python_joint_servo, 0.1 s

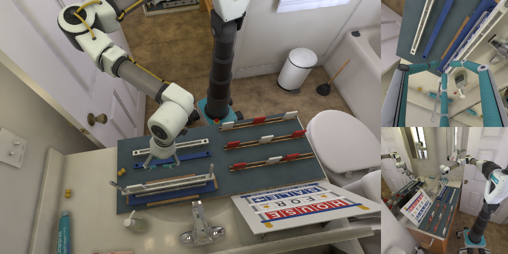R joints 81 77 -96 109 73 -87 50, 461 -542 228, -6 -24 -97, 96 -27 0, 28, tips 0 -20 200, 18 11 199, -17 10 199. Torso joints 536. Base. Camera 737 -507 945, -45 16 -88, 42 90 -5
arm.servo_j([1.407, 1.353, -1.678, 1.906, 1.273, -1.518, 0.866])
arm.gripper.move(0.028)
arm.move_thumb(0.000, -0.020, 0.200)
arm.move_index(0.018, 0.011, 0.199)
arm.move_middle(-0.017, 0.010, 0.199)
torso.move(0.536)
base.move(0.000, 0.000, 0.000)

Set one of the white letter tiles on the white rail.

arm.servo_j([1.461, 1.350, -1.730, 2.063, 1.311, -1.525, 1.015])
arm.gripper.move(0.027)
arm.move_thumb(0.000, -0.021, 0.200)
arm.move_index(0.018, 0.010, 0.199)
torso.move(0.533)
